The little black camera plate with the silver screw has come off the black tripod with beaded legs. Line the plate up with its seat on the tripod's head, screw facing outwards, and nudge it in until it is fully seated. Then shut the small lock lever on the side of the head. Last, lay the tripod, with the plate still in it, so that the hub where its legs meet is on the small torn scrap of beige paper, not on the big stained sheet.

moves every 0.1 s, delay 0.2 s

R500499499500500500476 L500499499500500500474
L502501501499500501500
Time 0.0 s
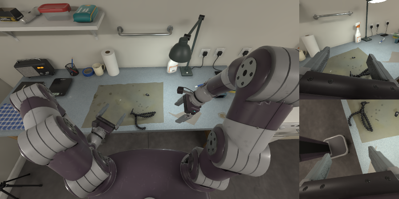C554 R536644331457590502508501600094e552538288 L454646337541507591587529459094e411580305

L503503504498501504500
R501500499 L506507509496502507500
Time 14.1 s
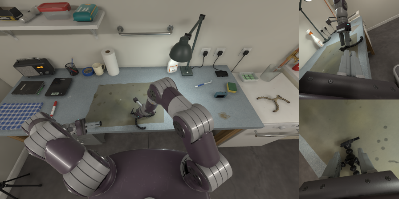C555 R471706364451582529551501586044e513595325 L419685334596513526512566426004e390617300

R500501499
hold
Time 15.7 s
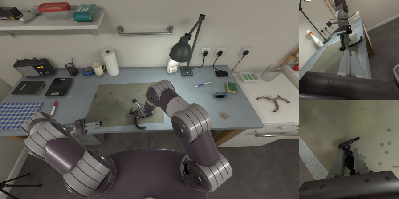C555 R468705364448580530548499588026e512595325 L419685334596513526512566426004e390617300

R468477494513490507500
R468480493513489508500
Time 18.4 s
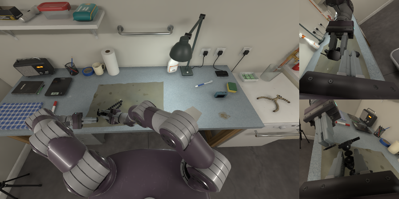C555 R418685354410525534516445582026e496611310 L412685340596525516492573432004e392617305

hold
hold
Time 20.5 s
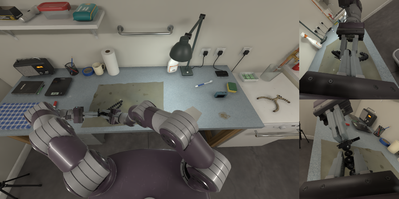C555 R418685354410526535516445582026e496611310 L415678346595527517492573432004e394610308

hold
L502500499500500500510
hold
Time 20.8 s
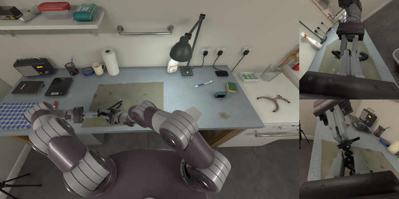C555 R418685354410525535516445582026e496611310 L415678346595527517492573432004e394610308

hold
L502499499
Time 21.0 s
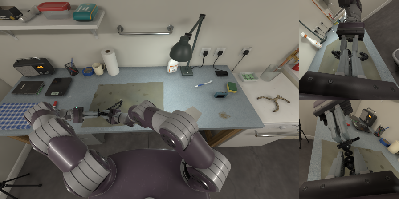C555 R418685354410526535516445582026e496610310 L415678346595527517492573432014e394610308

L500498498
L498497496501501501500
L495493500503502502500
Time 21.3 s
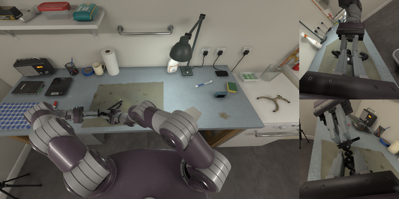C555 R418685354410525534516445582026e496611310 L415678346595527517492573432014e394610308

L494487509504503503500
L495485516504504503485
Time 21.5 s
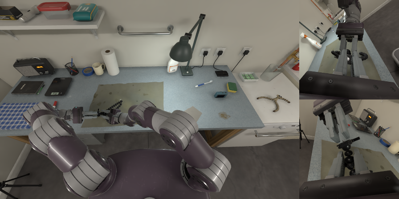C555 R418685353409525534516445582026e496611310 L413677346595528517490574434014e394610308

L499487520504504503500
L502493518503503503500
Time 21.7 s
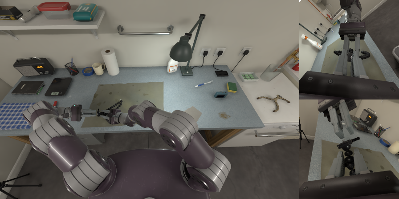C555 R418685354410525534516445582026e496611310 L412674350594530514486576436000e395609309

L505499512503502503500
L506503505
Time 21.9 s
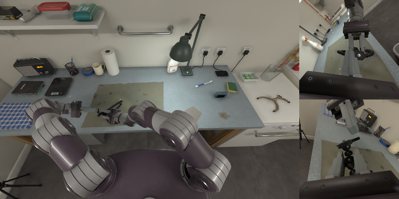C555 R418685353410525534516445582026e496611310 L412672354594532513483577438000e396609311

L506502502
L506501499
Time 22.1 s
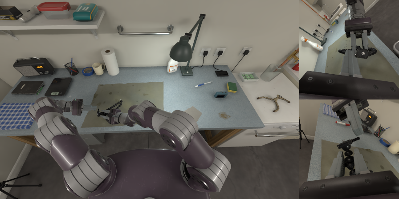C555 R418685353410525534516445582026e496611310 L413673355594533512481577439000e397610312

L507499495
L507498493
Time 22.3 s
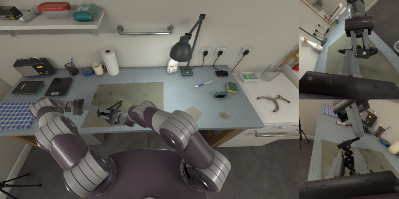C555 R418685353410525534516445582026e496611310 L414674356594532512481577440000e397610313

L507496494
L507497495500501500500
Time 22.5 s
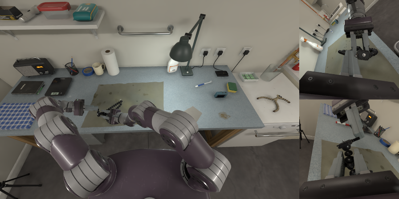C555 R418685353409525534516445582026e496611310 L415674355594533513481577440000e397609313

L506498495
L504500495
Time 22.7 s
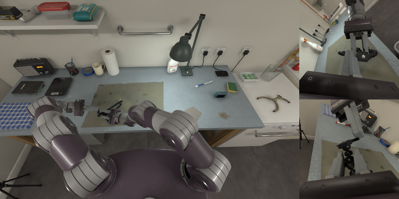C555 R418685353409525534516445582026e496610310 L416673354594533513481578440000e397607312

L504501495
L504501494
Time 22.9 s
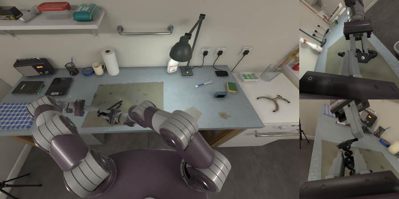C555 R418685353409525534516445582026e496610310 L416673353594533512481578440000e398606312

L506500493
L506501493
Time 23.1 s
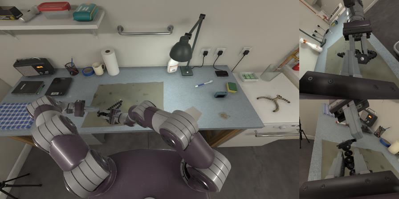C555 R418685353410525534515445582026e497610310 L417674353594533512481578440000e398606312

L504502494
L502502495
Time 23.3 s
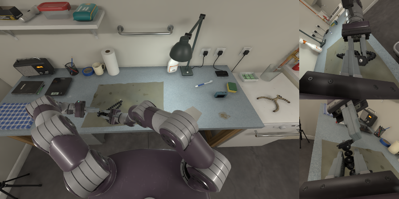C555 R418685353409525534515445582026e496611310 L418674351594533512481578440000e398605312

hold
L503499498
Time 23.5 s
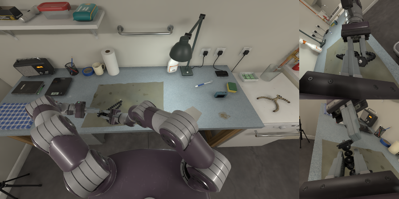C555 R418685353409526534515444582026e496611310 L418674351594532513481578440000e398605312

L503496501
L501491502
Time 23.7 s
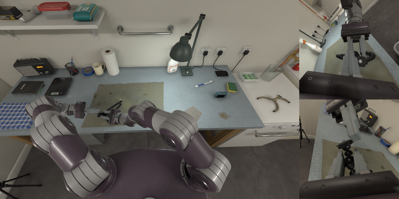C555 R418685353409526534515444582026e497611310 L418674351594532513481578440000e398605311

L497487501
L495488499
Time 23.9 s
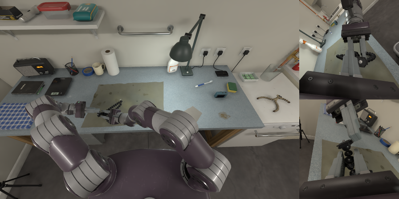C555 R418685353409525534516445582026e496611310 L418673351594532512481578440000e398605312

hold
hold
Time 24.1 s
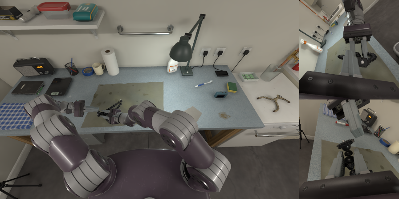C555 R418685353409525534516445582026e496611310 L417670352594533512481577440000e398602311

hold
R504494500500501500500 L498495496
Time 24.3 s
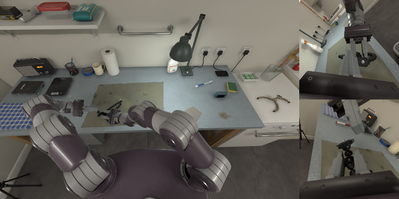C555 R418685353410525534516445582026e496611310 L416670352594533512481577440000e398602311

R510490500499502500500e506491497 L493491492
R523490501496505498500e514485495 L484486487e496499497
R536492503494508497500 L477483483500500500540
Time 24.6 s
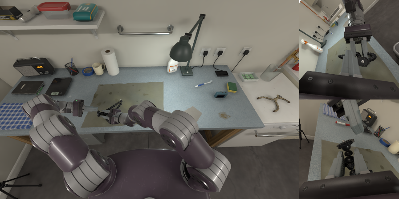C555 R419684353410525535517445582026e498608309 L415669351594533512481577440000e397601310

R548496506492511496500e524482493 L471481481500500500540
R554499507491513496500e530485490 L470482481500500500540
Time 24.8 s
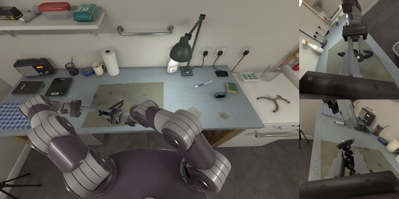C555 R425682354412528538519448583026e501604308 L411667348594533512481577440000e395601307

R557499507490514496500e532485487 L470482482500500500511
R557498507490514497500e531483487 L472484483
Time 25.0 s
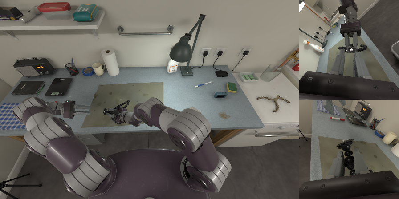C555 R436681356416533544525452584026e508600306 L404662344594533512481577440049e392600304

R557500507490515497500 L479488487
R557502507490515497500 L487492491
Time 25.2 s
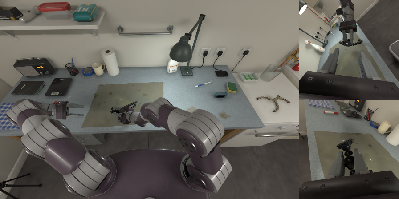C555 R447682358422539549532458585026e515597304 L398659340594533512481577440050e389600301

R558505507490515497500
R558506506490516497500 L500498498
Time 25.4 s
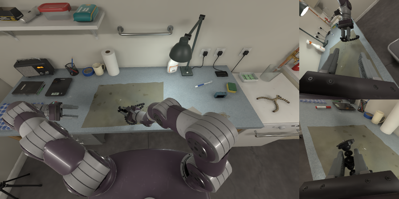C554 R459682359428544554540464584026e520594303 L393657338594533512481577440050e388601300

R559507506490516498500
R558508506490516498500
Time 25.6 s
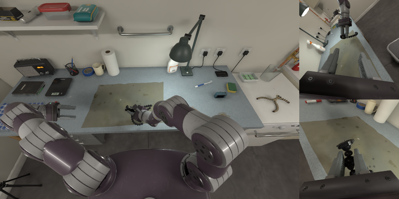C554 R468683360433548557546468582026e522592304 L392657338594533512481577440050e387601300

R558508505490516498500
R558508505490516498500
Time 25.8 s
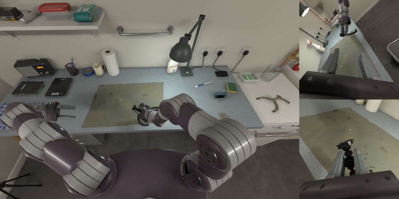C555 R484685362442555561557474578026e529589304 L392657337594532512481577440050e387601300

R558509505490517499500
R558509505490517499500
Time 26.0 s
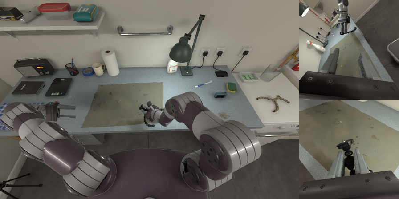C555 R493686363448559562564478574026e531588305 L392657337594532512481577440050e387602300

R558510505490517499500
R558509505490517500500
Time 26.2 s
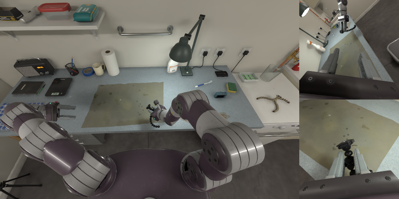C555 R508689365458565563574484566026e539586307 L392657337594532512481577440050e387602300

R558509504490517500500
R558509504491517500500
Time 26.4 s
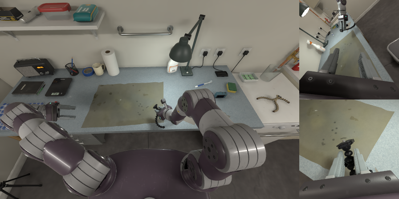C555 R520691366465569563581489557026e544585308 L392657337594532512481577440050e387602300

R557511504491518500500
R557511504491518500500
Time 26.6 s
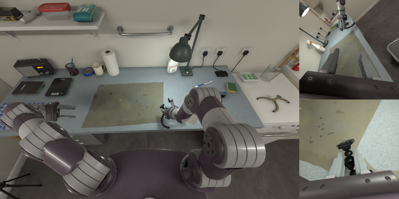C555 R532693367472574561587493548026e549585310 L392657337594533512481577440050e387602300

R558510504491517500500
R557509503491517500500
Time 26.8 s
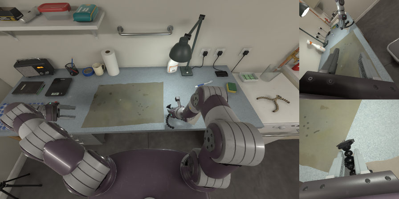C555 R544696368479578560593496537026e555586312 L392657337594533512481577440050e387602300

R555508503491517501500
R552508503492517501500
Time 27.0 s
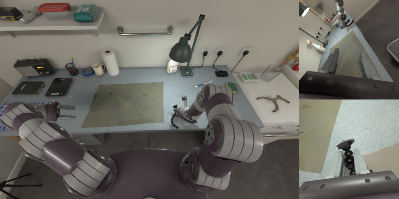C555 R556698369486581556597499526026e560586314 L392657337594533512481577440050e387602300

R541510502494513500500
R528512501496509500500
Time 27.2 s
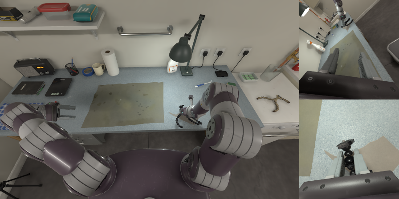C555 R567700370491585552599502514026e566587316 L392657337594533512481577440050e387602300

R516511500
R506509499
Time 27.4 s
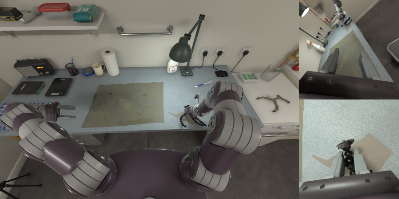C555 R573702370494586550600503507026e567588317 L392657337594533512481577440050e387602300

hold
hold
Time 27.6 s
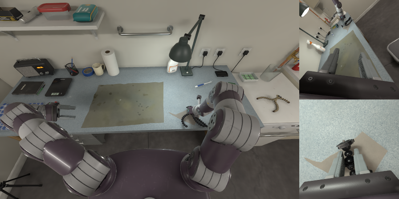C555 R577705371496587549600503503026e569591318 L392657337594533512481577440050e387602300

hold
R501501499
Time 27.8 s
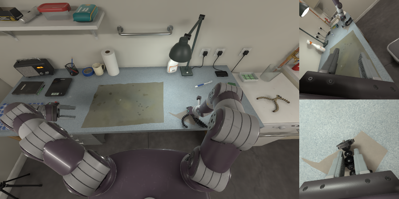C555 R577706370496587549600502503026e569591318 L392657337594533512481577440050e387602300

R501503499
R501504499
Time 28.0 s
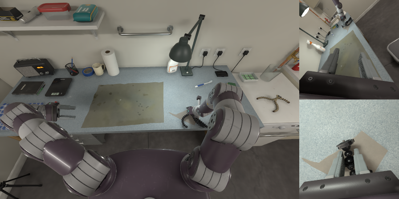C555 R577706371496587549600502503026e569591318 L392657337594533512481577440050e387602300

R501504499
R501504499
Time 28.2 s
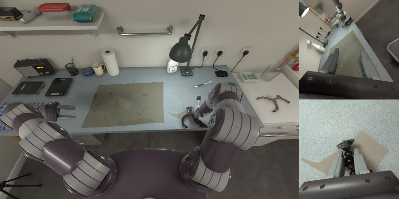C555 R577706371496587549600502503026e569592318 L392657337594533512481577440050e387602300

R501503499
R501503499
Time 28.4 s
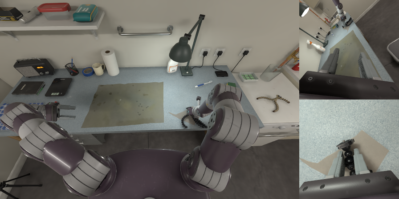C555 R577708371496587549600503503026e570593318 L392657337594533512481577440050e387602300

R500503499
R500503499
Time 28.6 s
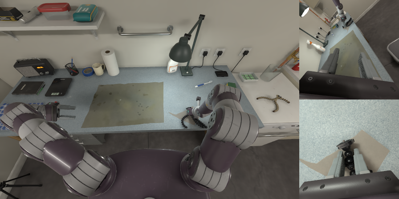C555 R577708371497587549600502503026e570594318 L392657337594533512481577440050e387602300

R501499499
hold
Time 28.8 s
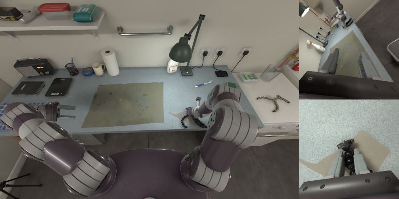C555 R577709371497587549600502503026e569595319 L392657337594533512481577440050e387602300

hold
hold
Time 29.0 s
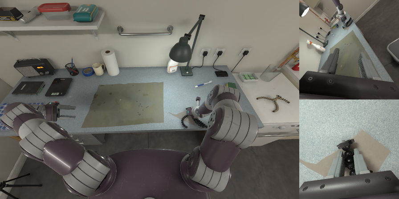C555 R577709371497587549600502503026e570594319 L392657337594533512481577440050e387602300

hold
hold
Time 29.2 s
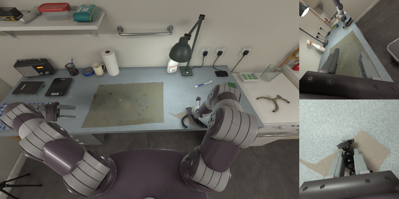C555 R577709371496587549600502503026e570594318 L392657337594533512481577440050e387602300

R500499498500500500520
hold
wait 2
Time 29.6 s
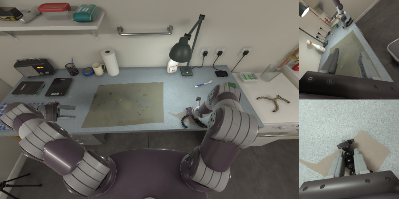C555 R577709371496587549600502503026e569594318 L392657337594533512481577440050e387602300

hold
hold
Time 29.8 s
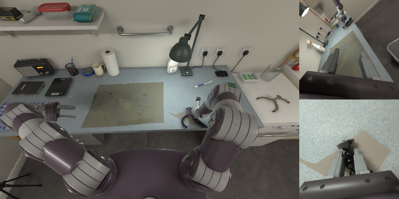C555 R577709371496587549600502503026e569594318 L392657337594533512481577440050e387602300

R501497498
R501492495
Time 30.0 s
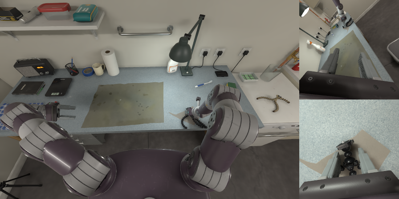C555 R577709371496587549600502503046e569594318 L392657337594533512481577440050e387602300

R501482491
R502470487
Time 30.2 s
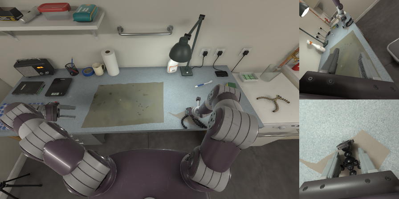C555 R577708370496587549600502503046e569593318 L392657337594533512481577440050e387602300

R502461483
R501458482
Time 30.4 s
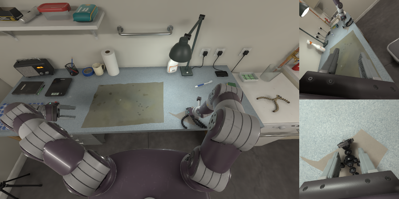C555 R577705369497587549600502503046e569590316 L392657337594533512481577440050e387602300

R501461484
R501472489499500500500
